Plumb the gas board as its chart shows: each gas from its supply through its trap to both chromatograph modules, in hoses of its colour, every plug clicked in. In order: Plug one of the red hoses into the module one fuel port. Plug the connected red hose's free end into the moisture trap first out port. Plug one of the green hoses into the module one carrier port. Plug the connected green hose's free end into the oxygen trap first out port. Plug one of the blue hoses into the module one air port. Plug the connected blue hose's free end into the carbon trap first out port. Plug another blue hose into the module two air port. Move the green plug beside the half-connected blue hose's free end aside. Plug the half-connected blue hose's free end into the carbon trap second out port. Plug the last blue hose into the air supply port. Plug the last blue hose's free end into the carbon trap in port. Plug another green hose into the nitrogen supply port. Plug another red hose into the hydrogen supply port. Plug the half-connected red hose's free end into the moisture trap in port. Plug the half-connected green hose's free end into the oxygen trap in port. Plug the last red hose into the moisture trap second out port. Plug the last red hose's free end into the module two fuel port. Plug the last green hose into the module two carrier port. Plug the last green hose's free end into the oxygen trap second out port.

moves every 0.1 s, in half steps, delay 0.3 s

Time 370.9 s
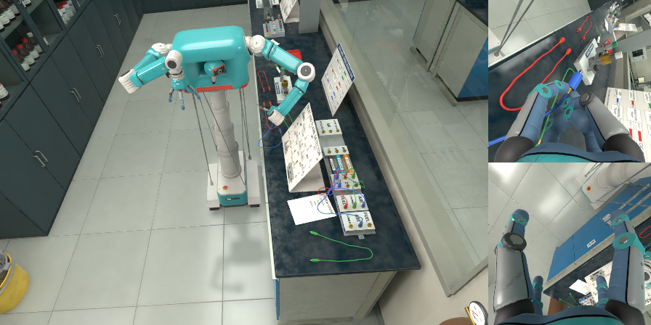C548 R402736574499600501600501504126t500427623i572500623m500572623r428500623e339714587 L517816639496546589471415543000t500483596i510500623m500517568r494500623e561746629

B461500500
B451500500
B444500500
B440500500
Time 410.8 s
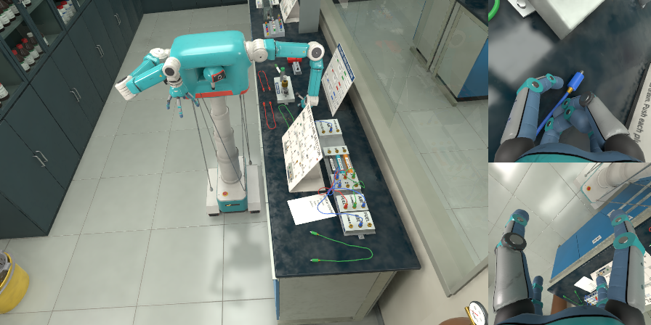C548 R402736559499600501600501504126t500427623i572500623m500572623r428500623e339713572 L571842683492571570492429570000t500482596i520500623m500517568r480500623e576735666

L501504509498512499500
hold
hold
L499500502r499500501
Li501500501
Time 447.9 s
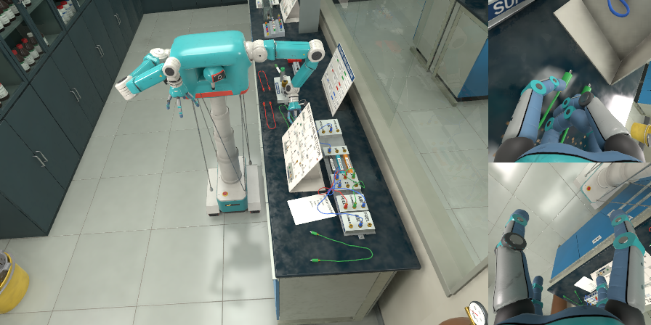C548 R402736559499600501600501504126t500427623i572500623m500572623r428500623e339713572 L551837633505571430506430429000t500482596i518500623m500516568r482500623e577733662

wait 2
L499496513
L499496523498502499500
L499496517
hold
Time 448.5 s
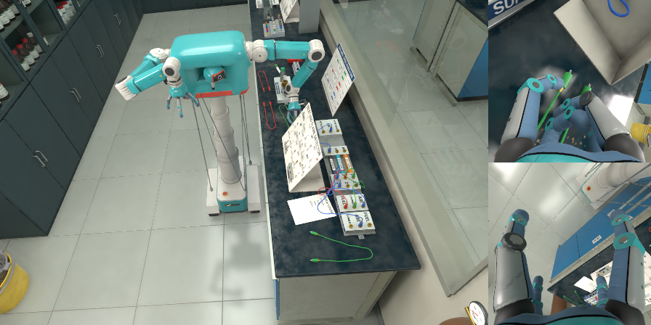C548 R402736559499600501600501504126t500427623i572500623m500572623r428500623e339713572 L551836633505571430506430429000t500482596i520500623m500517568r480500623e577733662

hold
L503502493500494500500
L504506486500490500500
L502510486500490500500
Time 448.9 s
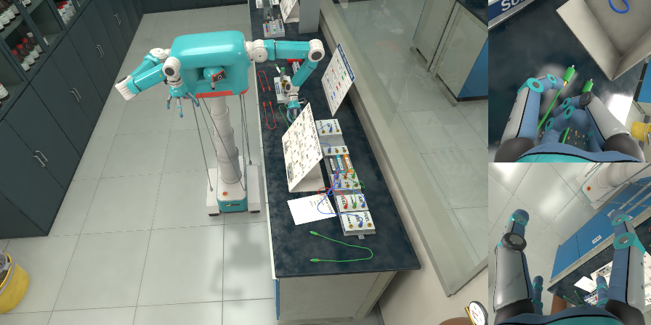C548 R402736559499600501600501504126t500427623i572500623m500572623r428500623e339713572 L551836635506571429505429430000t500483596i520500623m500517568r480500623e577733663

L503514488500492500500
L501518492500494500500
L502518496500494500500
L501516498
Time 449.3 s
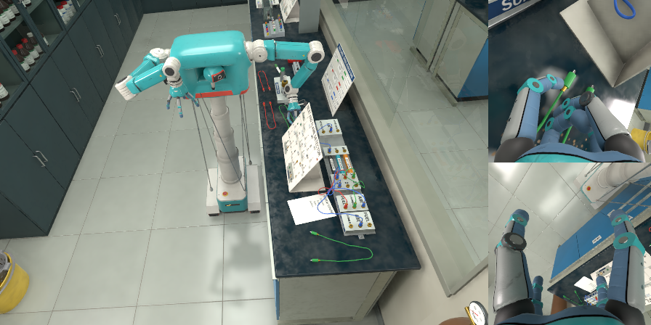C548 R402736559499600501600501504126t500427623i572500623m500572623r428500623e339713572 L552839632510570430510429430000t500482596i520500623m500517568r480500623e577736662

L500514500
hold
hold
Li500500501
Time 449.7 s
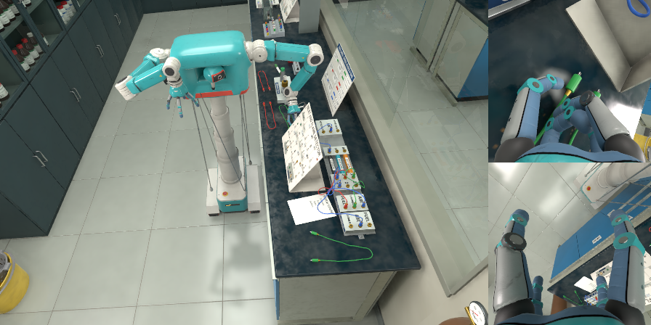C548 R402736559499600501600501504126t500427623i572500623m500572623r428500623e339713572 L552843632512570430512429431000t500483596i520500623m500517568r480500623e576740662

L501498503i500500502
hold
Li501500502
Li503500501
Li504500501
Li505500500
L500500500
Li506500499
hold
L500498500i504500500
Li500500501
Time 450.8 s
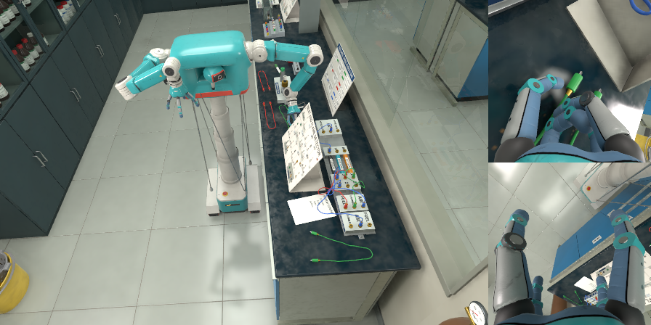C548 R402736559499600501600501504126t500427623i572500623m500572623r428500623e339713572 L552843632512570430512429431000t500483596i520500623m500517568r480500623e576740662

Li496500502
Li500500502r508500500
Li490500501r510500500
L500500500i490500501r510500500
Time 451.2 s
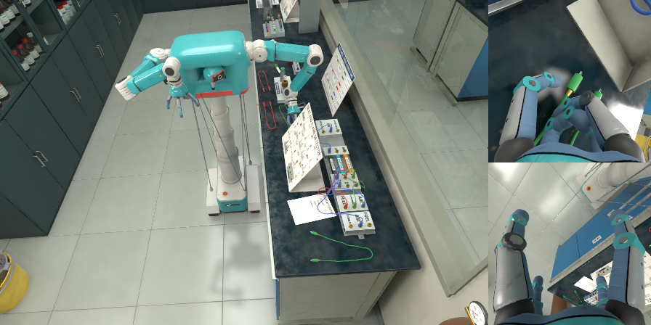C548 R402736559499600501600501504126t500427623i572500623m500572623r428500623e339713572 L552843632512570430512429431000t500482596i523500623m500517568r480500623e576740662

Li490500500r508500499
Li490500500
Li490500499
Li490500499r502500500
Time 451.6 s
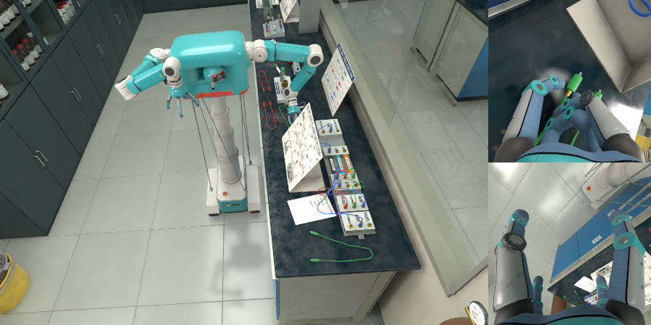C548 R402736559499600501600501504126t500427623i572500623m500572623r428500623e339713572 L552843632512570430512429431000t500482596i515500625m500517568r490500623e576740662

Li487500496
Lr503500500
Lr505500499
Li492500497r508500497
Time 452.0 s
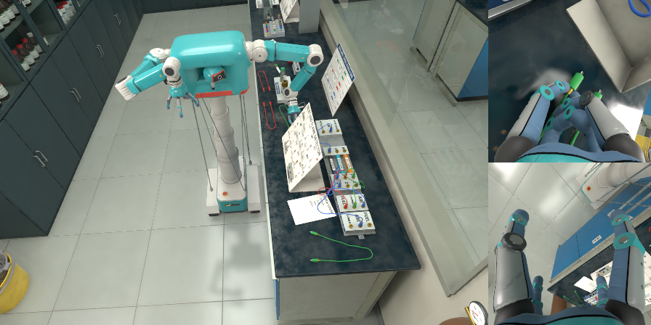C548 R402736559499600501600501504126t500427623i572500623m500572623r428500623e339713572 L553842632512570430512429431000t500483596i508500625m500517568r491500624e576739662

Lr511500495
Lr513500493
L498500499r515500491
L500494500
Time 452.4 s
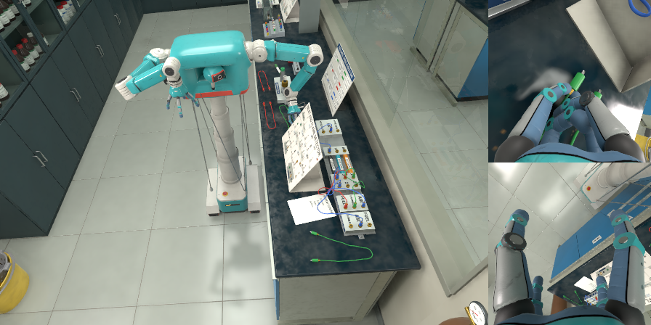C548 R402736559499600501600501504126t500427623i572500623m500572623r428500623e339713572 L552842632512570430512429431000t500482596i506500626m500517568r491500625e576740662

L500486500r514500491
L500472500r513500491
L500464500i491500496r507500494
L500476500i491500496r498500501
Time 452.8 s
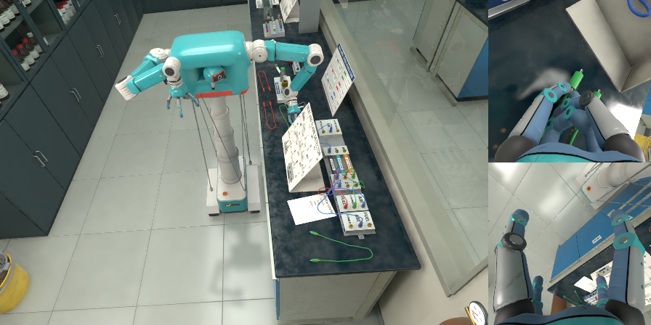C548 R402736559499600501600501504126t500427623i572500623m500572623r428500623e339713572 L552841632512570430512429431000t500483596i507500626m500516568r497500621e576738662

Lr496500503
Lr496500503
L499498502r497500502
hold
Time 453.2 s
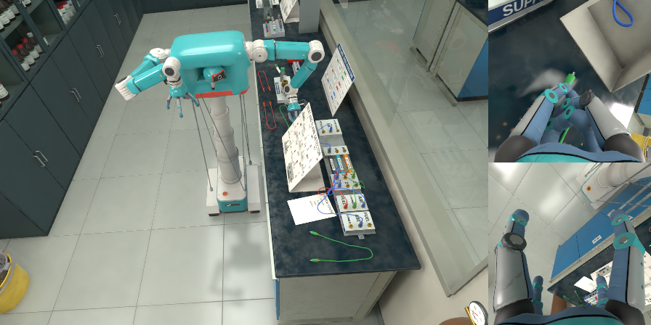C548 R402736559499600501600501504126t500427623i572500623m500572623r428500623e339713572 L552837631512571430512429430000t500482596i505500625m500517568r495500622e577734662

hold
hold
L499498502
hold
hold
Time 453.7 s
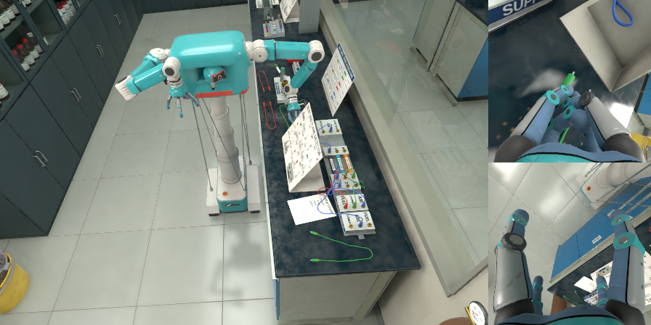C548 R402736559499600501600501504126t500427623i572500623m500572623r428500623e339713572 L552837632512570430512429431000t500482596i502500624m500516568r491500624e577734663

hold
Li510500502r490500500
hold
Li510500501r490500499
Li510500501r494500500
Li510500500
Li510500499
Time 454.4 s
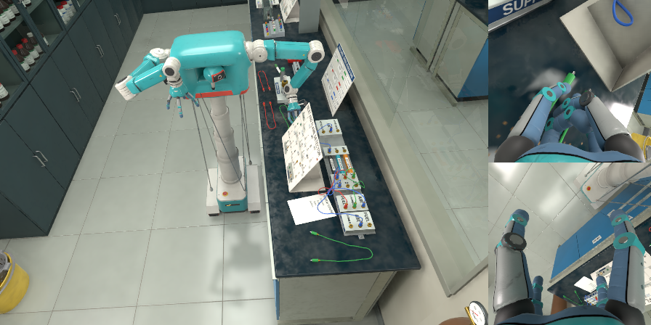C548 R402736559499600501600501504126t500427623i572500623m500572623r428500623e339713572 L552837632512570430512429431000t500483596i510500626m500516568r483500623e577734663

hold
Li502500498
hold
hold
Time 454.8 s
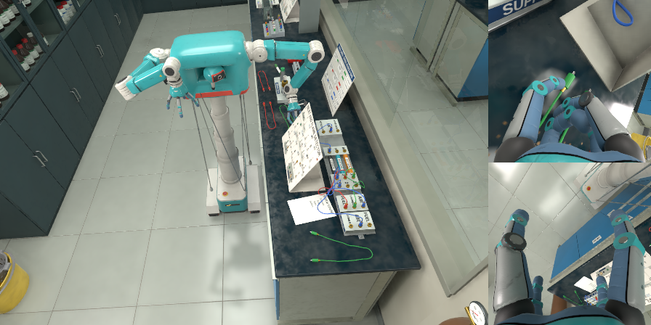C548 R402736559499600501600501504126t500427623i572500623m500572623r428500623e339713572 L552837632512570430512429431000t500483596i520500625m500516568r480500623e577734663

L499496513
L497496523502500501500
L497496518
hold
hold
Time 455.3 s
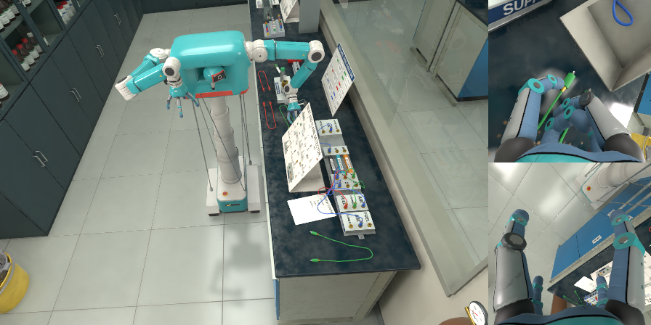C548 R402736559499600501600501504126t500427623i572500623m500572623r428500623e339713572 L552837634512571431512430430000t500482596i519500623m500516568r480500623e577734663

hold
L502502490
L503506482
L501510481498498499500
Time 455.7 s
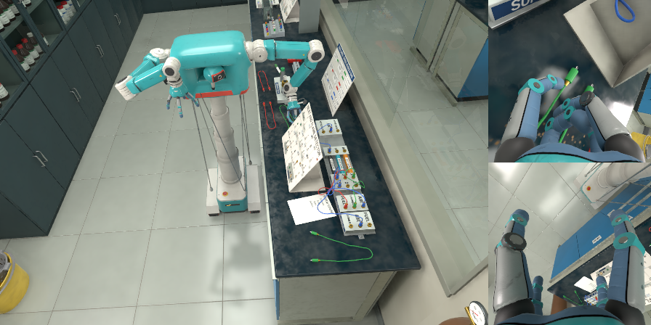C548 R402736559499600501600501504126t500427623i572500623m500572623r428500623e339713572 L552836635511571431512430430000t500482596i519500623m500517568r480500623e577734663

L502514486
L501518492
L500518496
L499516497
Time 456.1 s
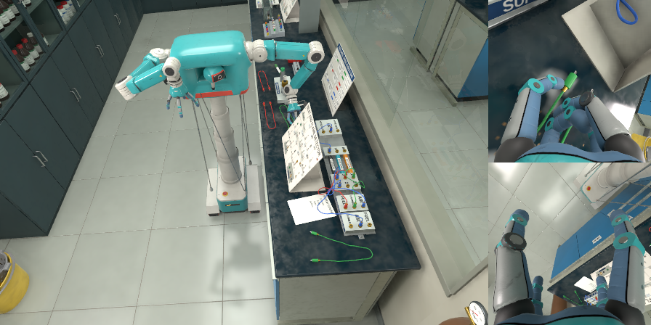C548 R402736559499600501600501504126t500427623i572500623m500572623r428500623e339713572 L552839631512571430513429431000t500483596i519500623m500517568r480500623e577736662

L500512500
L499506502
L499502502i501500500
hold
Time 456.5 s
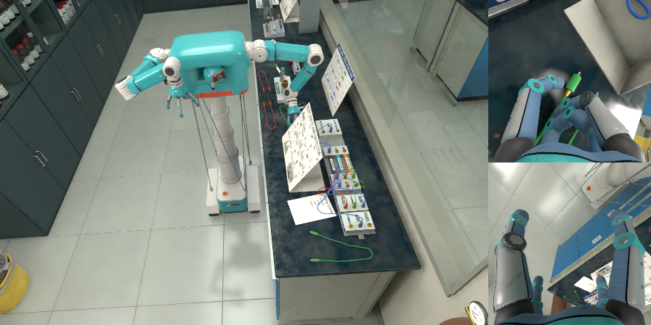C548 R402736559499600501600501504126t500427623i572500623m500572623r428500623e339713572 L552843630512570430512429431000t500482596i519500623m500517568r480500623e576740662

Li502500501
Lr499500500
L501500503i502500502
L501498503i503500502
hold
Li504500502
Li504500501
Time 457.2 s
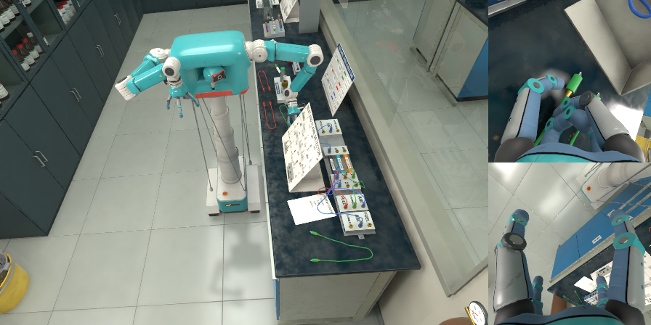C548 R402736559499600501600501504126t500427623i572500623m500572623r428500623e339714572 L552843630513570430512429431000t500483596i519500623m500517568r480500623e576740662

Li505500501r501500500
Li503500500r509500500
Li490500500r510500500
Lr510500500
Lr510500499
Lr507500499
Li497500500r506500499
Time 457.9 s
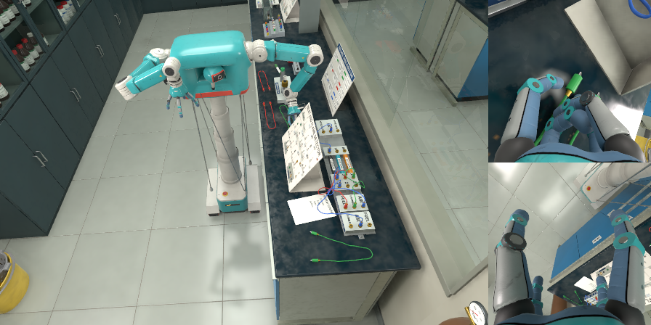C548 R402736559499600501600501504126t500427623i572500623m500572623r428500623e339713572 L553843630513570430512429431000t500483596i515500624m500517568r488500624e576740662

Lr502500499
Lr502500499
hold
hold
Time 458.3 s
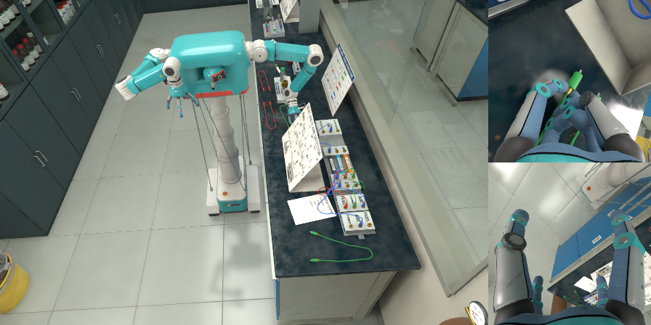C548 R402736559499600501600501504126t500427623i572500623m500572623r428500623e339713572 L553843630513570430512429431000t500482596i511500624m500517568r493500624e576740662

Li495500500r496500499
Lr490500500
Lr490500500
Li498500499r493500501
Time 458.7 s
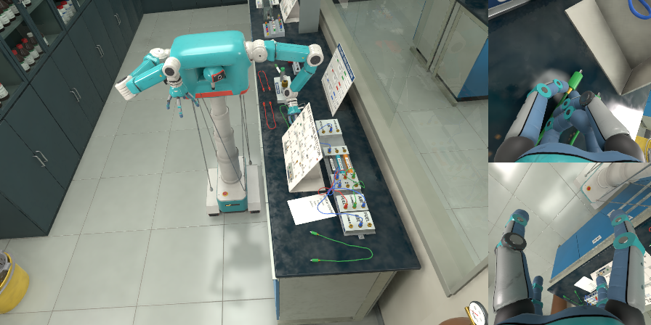C548 R402736559499600501600501504126t500427623i572500623m500572623r428500623e339713572 L553843630513570430512429431000t500482596i511500624m500517568r493500623e576740662

Li502500499r500500501
Li507500499r503500500
Li510500500r504500500
Li511500500r504500499
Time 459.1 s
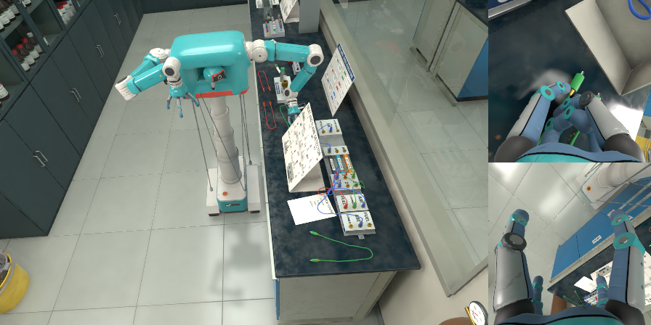C548 R402736559499600501600501504126t500427623i572500623m500572623r428500623e339713572 L553843630513570430512429431000t500483596i508500624m500517568r484500624e576740662

Li510500502r506500500
Li505500503r506500499
Li495500502r503500500
Li490500500r499500500
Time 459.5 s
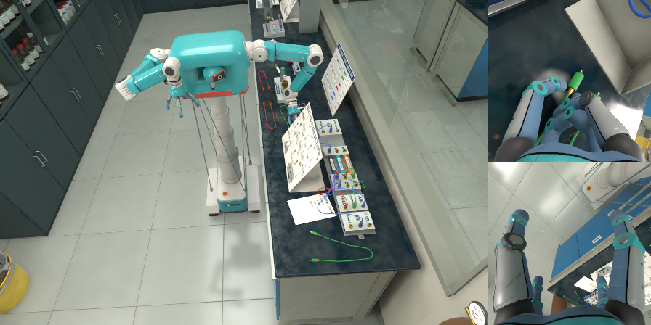C548 R402736559499600501600501504126t500427623i572500623m500572623r428500623e339713572 L552843630512571430513429431000t500482596i517500623m500517568r490500623e576740662

Li490500499r497500500
Li490500499
L500500500i491500499
L501500498500500500500i496500499
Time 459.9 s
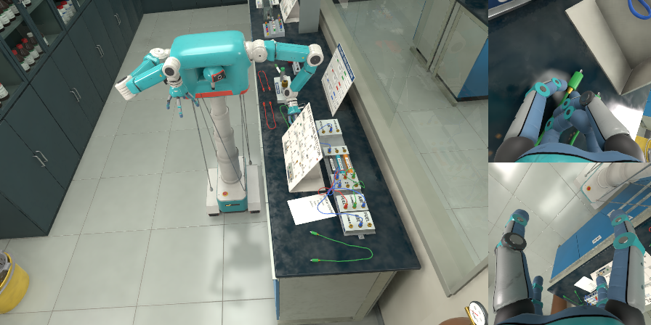C548 R402736559499600501600501504126t500427623i572500623m500572623r428500623e339713572 L553843630513570430512429431000t500483596i509500624m500517568r490500623e576739662

L501500498i501500499r499500500
Li510500500
Lr501500500
Li510500500r502500500
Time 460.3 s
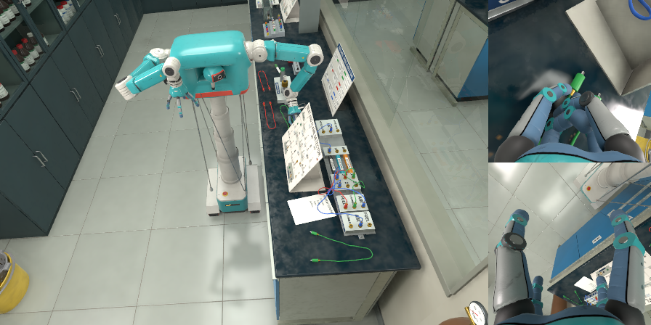C548 R402736559499600501600501504126t500427623i572500623m500572623r428500623e339713572 L553843630513571430512429431000t500482596i505500624m500517568r488500624e576739662

Lr505500500
Li497500500r510500499
Li493500500r510500499
Li492500500r510500498
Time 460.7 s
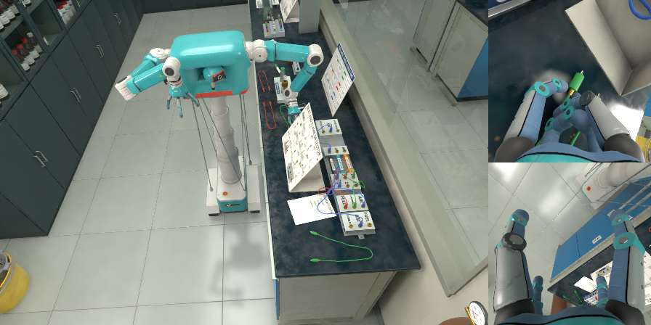C548 R402736559499600501600501504126t500427623i572500623m500572623r428500623e339713572 L553843630513571430512429431000t500482596i515500623m500517568r489500624e576740662

Li490500499r508500497
Li490500499r506500496
Li489500498r502500497
Li486500495r497500499
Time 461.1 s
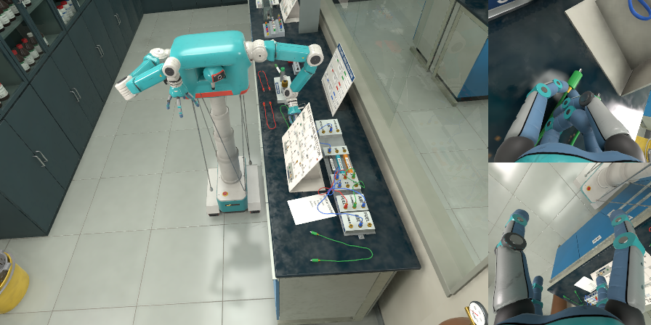C548 R402736559499600501600501504126t500427623i572500623m500572623r428500623e339713572 L553843630513570430512429431000t500483596i511500625m500517568r495500625e576739662

Li485500491r495500499
Li490500493r496500498
Li498500497r502500497
Li504500499r509500496
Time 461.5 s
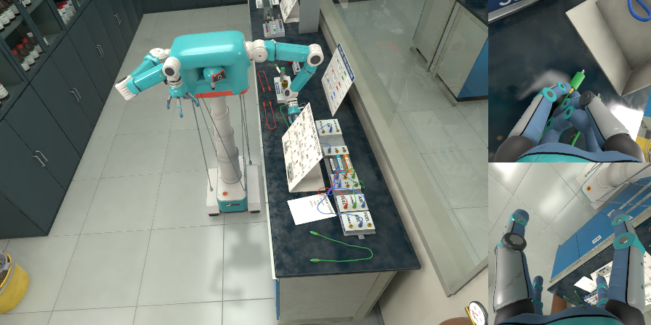C548 R402736559499600501600501504126t500427623i572500623m500572623r428500623e339713572 L553843630513570430512429431000t500482596i504500624m500517568r489500625e576739662

L499498502i508500500r511500496
Li508500500
Li507500500r505500497
Li509500499r493500499
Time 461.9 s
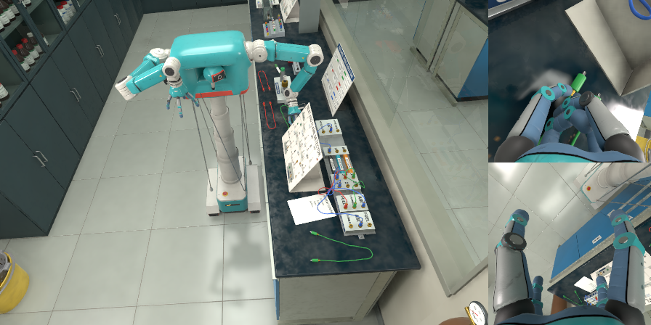C548 R402736559499600501600501504126t500427623i572500623m500572623r428500623e339713572 L553843630513571430512429431000t500483596i507500623m500516568r491500623e576740662

Li508500499r490500500
Li502500500r489500502
Li497500501r496500503
Lr500500502
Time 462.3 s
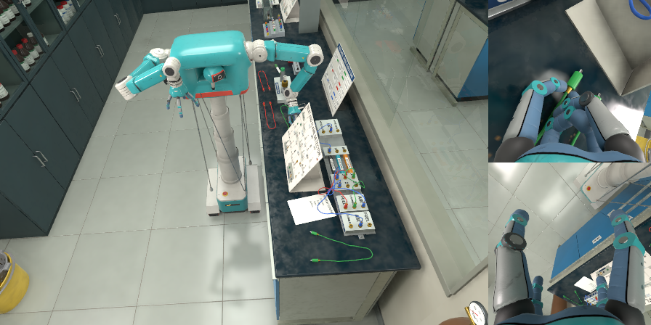C548 R402736559499600501600501504126t500427623i572500623m500572623r428500623e339713572 L553843630513571430512429431000t500482596i517500622m500517568r490500620e576740662

Li496500501
hold
hold
hold
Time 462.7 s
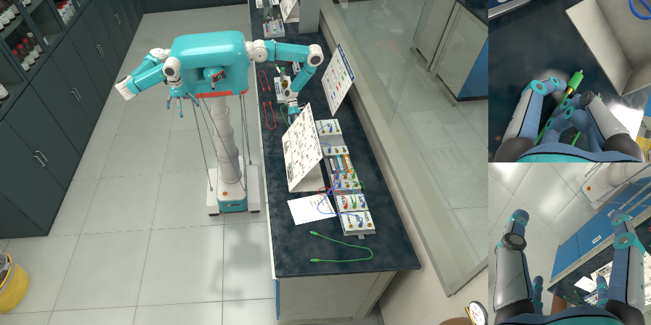C548 R402736559499600501600501504126t500427623i572500623m500572623r428500623e339713572 L553843630513571430512429431000t500482596i515500623m500517568r486500623e576739662

Li499500500
hold
hold
L498498499
L497498497i501500500
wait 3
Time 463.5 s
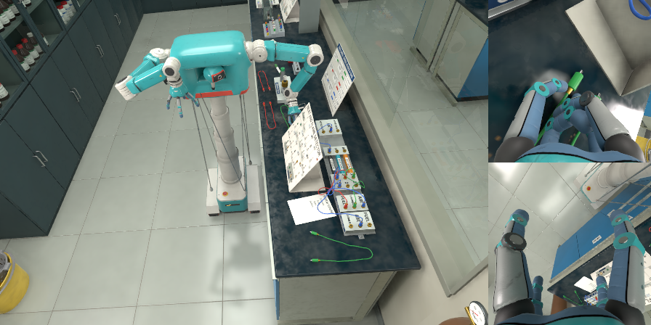C548 R402736559499600501600501504126t500427623i572500623m500572623r428500623e339713572 L553843630513571430512429431000t500482596i513500623m500517568r486500623e576740662

Li493500500r507500500
hold
Li491500499
Li490500498
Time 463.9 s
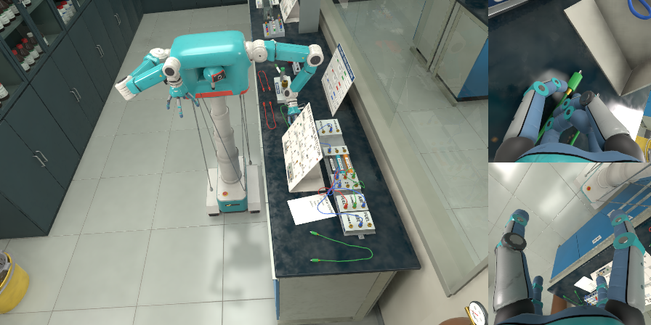C548 R402736559499600501600501504126t500427623i572500623m500572623r428500623e339713572 L552843629513571430512429431000t500483596i513500623m500517568r487500623e576740662

Li489500497r505500499
Li489500496r507500498
Li490500494r511500496
L500500500i493500495r513500494
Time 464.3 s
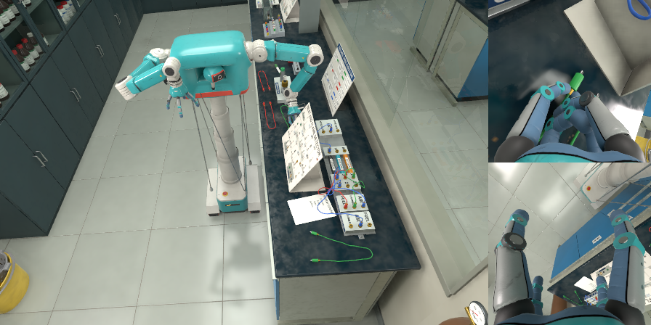C548 R402736559499600501600501504126t500427623i572500623m500572623r428500623e339713572 L553843630513570430512429431000t500482596i506500624m500517568r490500625e576739662

Li499500497r516500491
Li501500498r517500490
Li501500498r515500490
hold
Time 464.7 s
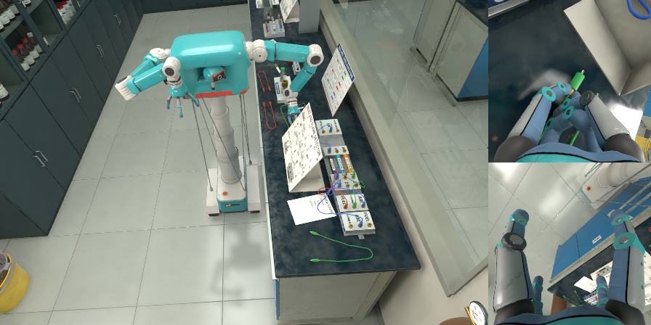C548 R402736559499600501600501504126t500427623i572500623m500572623r428500623e339713572 L552843629513570430512429431000t500483596i509500624m500517568r493500624e576739662

hold
hold
hold
L502492501
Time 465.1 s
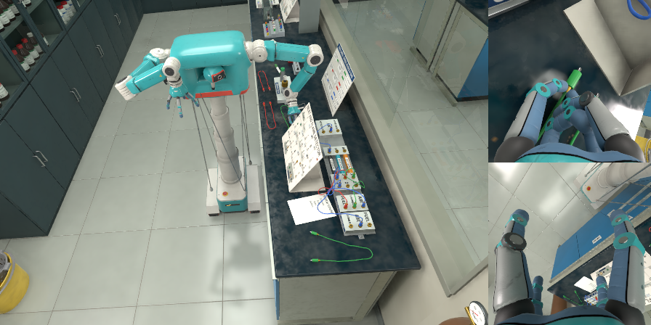C548 R402736559499600501600501504126t500427623i572500623m500572623r428500623e339713572 L552843629513570430512429431000t500483596i513500624m500517568r499500620e576740662

L502482501
L500470500r490500506
L499466502i494500498r482500509e504472495
L499476502r478500509e503482493
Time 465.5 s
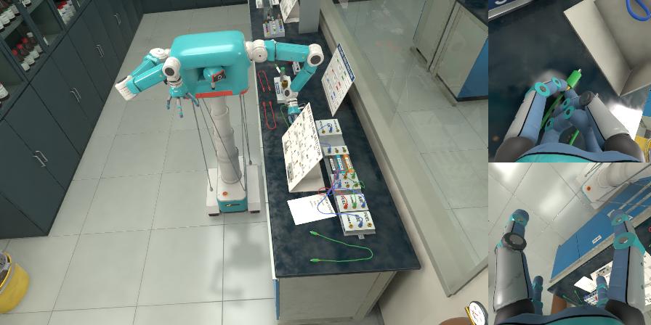C548 R402736559499600501600501504126t500427623i572500623m500572623r428500623e339713572 L553841629513571430512429430000t500482596i514500625m500517568r501500619e576738662

Lr494500502
Lr505500498
Lr509500496
Li510500500r493500499
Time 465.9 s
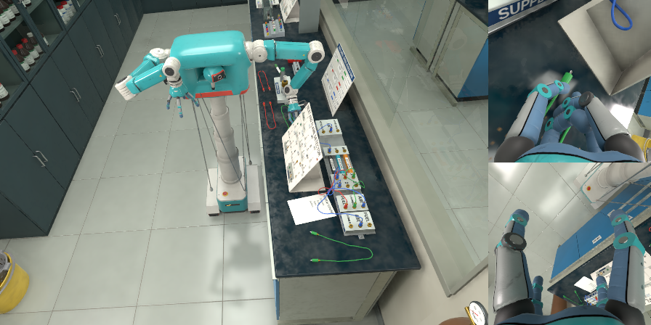C548 R402736559499600501600501504126t500427623i572500623m500572623r428500623e339714572 L552837629513571430512429431000t500483596i509500623m500516568r484500627e577734661

Li511500500r490500500
Lr490500500
Li506500501r495500499
Lr498500499
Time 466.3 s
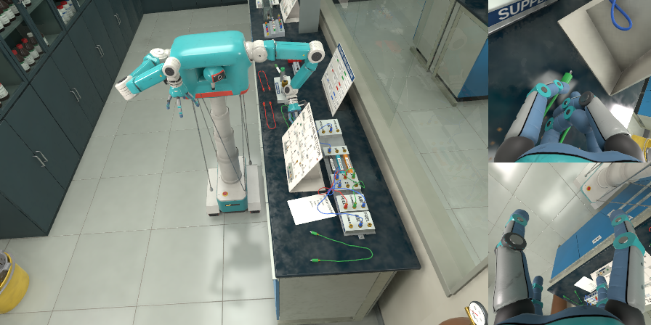C548 R402736559499600501600501504126t500427623i572500623m500572623r428500623e339714572 L553837629513571430512429431000t500482596i514500623m500516568r485500624e577734661

hold
hold
hold
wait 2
L496496516
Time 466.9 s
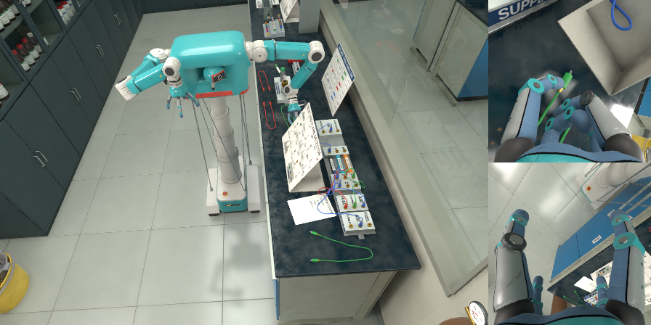C548 R402736559499600501600501504126t500427623i572500623m500572623r428500623e339714572 L553837630513571430512429431000t500483596i520500623m500517568r480500624e577734661

L494496530
L495496522
L499498508
hold
L500498500
